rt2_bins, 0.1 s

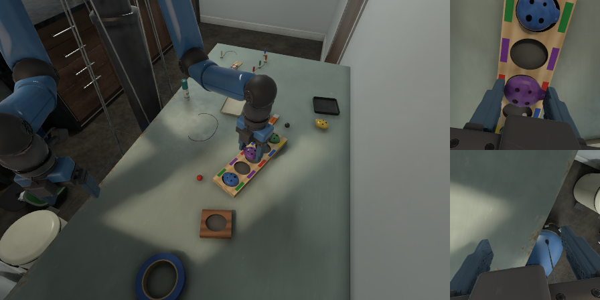R 577 -65 104, 0 0 -100, 0 -100 0, 94. L 489 421 73, -1 0 -100, -79 -62 0, 54. Base. Camera 886 267 598, -61 11 -78, 17 99 0

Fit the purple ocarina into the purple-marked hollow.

0 128 128 128 128 128 128 0 133 122 123 128 128 128 122 128 128 128
